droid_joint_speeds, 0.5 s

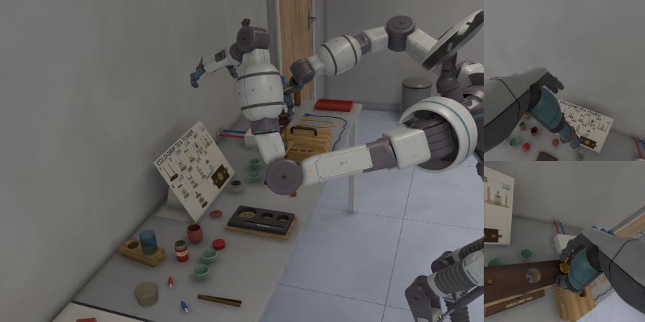R joints 140 16 -112 88 73 -72 87, 851 51 275, -1 -2 -100, 98 -21 -1, 36, tips 21 30 153, 34 86 154, 9 86 154. L joints 99 52 -11 101 41 -109 77, 755 506 603, 54 -34 -77, -53 -85 0, 119, tips 21 14 152, 30 -130 154, 6 -130 154. Torso joints 405. Base. Camera -613 1602 1189, 67 -58 -47, -68 -72 -8

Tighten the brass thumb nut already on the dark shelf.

[-0.19, 0.27, 0.23, -0.06, 0.47, 0.66, -1.82, 0.71, 0.001, 0.004, 0.000, 0.000, -0.003, 0.000, 0.000, 0.000, 0.000, -0.01, 0.00, 0.00, 0.00, 0.00, 0.00, 0.00, 0.00, 0.000, 0.000, 0.000, 0.000, 0.000, 0.000, 0.000, 0.000, 0.000, 0.002, 0.000, 0.000, 0.000]
